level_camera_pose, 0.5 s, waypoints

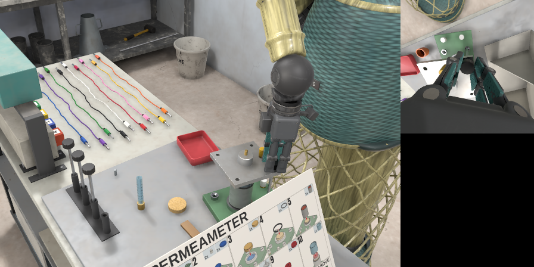R 203 627 757, -2 100 0, 2 0 -100, 27. Base. Camera 840, 2 59 81, 100 -4 0
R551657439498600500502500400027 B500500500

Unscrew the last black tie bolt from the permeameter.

R551657440499600499594501465021 B501500500
